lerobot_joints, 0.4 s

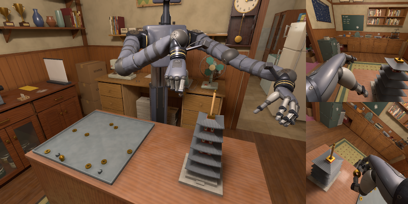R joints 67 21 -50 86 28 -102 70, 660 -145 354, 4 9 -100, 87 -49 -1, 11, tips 18 28 107, 18 64 108, 7 45 62, -10 42 56, -22 42 51. L joints 71 12 -30 17 97 -55 -34, 787 144 293, 3 -70 -71, -93 24 -28, 96, tips 15 12 123, 21 -106 124, 4 -106 125, -13 -107 122, -28 -104 102. Torso joints 805. Base. Camera 1151 -387 580, -88 23 -42, 26 97 -1
{"right_j1.pos": 67.2, "right_j2.pos": 21.2, "right_j3.pos": -50.5, "right_j4.pos": 86.0, "right_j5.pos": 28.0, "right_j6.pos": -102.1, "right_j7.pos": 70.1, "right_grip.pos": 12, "right_thumb_x.pos": 17.9, "right_thumb_y.pos": 28.1, "right_thumb_z.pos": 106.6, "right_index_x.pos": 17.8, "right_index_y.pos": 64.1, "right_index_z.pos": 107.6, "right_middle_x.pos": 6.7, "right_middle_y.pos": 45.1, "right_middle_z.pos": 62.3, "right_ring_x.pos": -10.5, "right_ring_y.pos": 41.9, "right_ring_z.pos": 56.3, "right_little_x.pos": -22.0, "right_little_y.pos": 42.0, "right_little_z.pos": 51.1, "left_j1.pos": 71.0, "left_j2.pos": 12.4, "left_j3.pos": -30.3, "left_j4.pos": 16.6, "left_j5.pos": 96.9, "left_j6.pos": -55.2, "left_j7.pos": -33.9, "left_grip.pos": 100, "left_thumb_x.pos": 15.1, "left_thumb_y.pos": 12.0, "left_thumb_z.pos": 123.1, "left_index_x.pos": 21.1, "left_index_y.pos": -105.7, "left_index_z.pos": 124.2, "left_middle_x.pos": 4.0, "left_middle_y.pos": -106.2, "left_middle_z.pos": 125.3, "left_ring_x.pos": -12.5, "left_ring_y.pos": -106.9, "left_ring_z.pos": 121.5, "left_little_x.pos": -28.1, "left_little_y.pos": -104.4, "left_little_z.pos": 102.2, "t1.pos": 805.3, "forward.pos": 0.0, "left.pos": 0.0, "turn_left.pos": 0.0}

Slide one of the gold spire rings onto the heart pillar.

{"right_j1.pos": 77.9, "right_j2.pos": 8.0, "right_j3.pos": -51.1, "right_j4.pos": 62.6, "right_j5.pos": 28.6, "right_j6.pos": -93.3, "right_j7.pos": 60.3, "right_grip.pos": 0, "right_thumb_x.pos": 17.9, "right_thumb_y.pos": 30.8, "right_thumb_z.pos": 105.0, "right_index_x.pos": 18.6, "right_index_y.pos": 58.9, "right_index_z.pos": 105.6, "right_middle_x.pos": 6.8, "right_middle_y.pos": 45.1, "right_middle_z.pos": 62.3, "right_ring_x.pos": -10.7, "right_ring_y.pos": 42.1, "right_ring_z.pos": 56.1, "right_little_x.pos": -21.4, "right_little_y.pos": 41.4, "right_little_z.pos": 51.2, "left_j1.pos": 70.8, "left_j2.pos": 12.5, "left_j3.pos": -30.4, "left_j4.pos": 17.2, "left_j5.pos": 96.8, "left_j6.pos": -55.2, "left_j7.pos": -33.5, "left_grip.pos": 100, "left_thumb_x.pos": 15.1, "left_thumb_y.pos": 12.0, "left_thumb_z.pos": 123.1, "left_index_x.pos": 21.1, "left_index_y.pos": -105.7, "left_index_z.pos": 124.2, "left_middle_x.pos": 4.0, "left_middle_y.pos": -106.2, "left_middle_z.pos": 125.3, "left_ring_x.pos": -12.5, "left_ring_y.pos": -106.9, "left_ring_z.pos": 121.5, "left_little_x.pos": -28.1, "left_little_y.pos": -104.4, "left_little_z.pos": 102.2, "t1.pos": 805.3, "forward.pos": 0.0, "left.pos": 0.0, "turn_left.pos": 0.0}
